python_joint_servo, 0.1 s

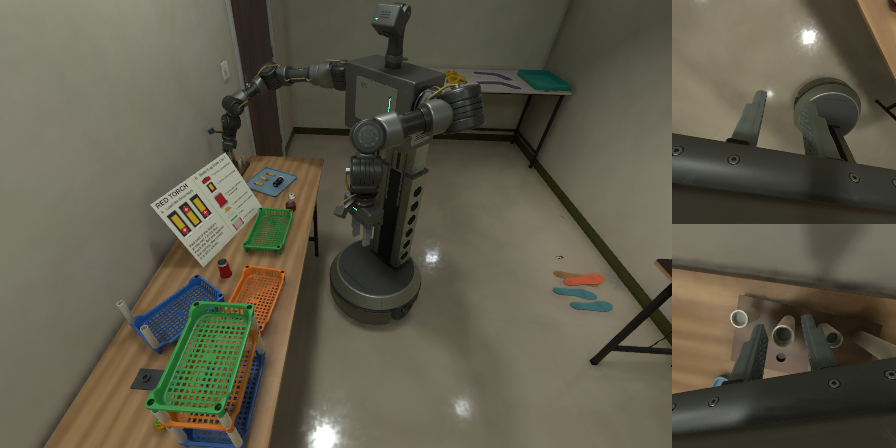R joints 76 67 -103 70 -46 -5 117, 537 -651 97, 31 -13 -94, -39 -92 0, 36. L joints 120 39 -129 82 -75 25 121, 577 412 336, 0 1 -100, -13 -99 -1, 36. Torso joints 812. Base. Camera 1056 876 943, -49 -58 -65, -77 64 1
right.servo_j([1.321, 1.173, -1.794, 1.215, -0.799, -0.093, 2.034])
right.gripper.move(0.036)
left.servo_j([2.097, 0.684, -2.247, 1.426, -1.313, 0.437, 2.106])
left.gripper.move(0.036)
torso.move(0.812)
base.move(0.000, 0.000, 0.000)

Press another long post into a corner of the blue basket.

right.servo_j([1.286, 1.144, -1.794, 1.164, -0.764, -0.077, 2.024])
left.servo_j([2.098, 0.686, -2.246, 1.429, -1.313, 0.436, 2.107])
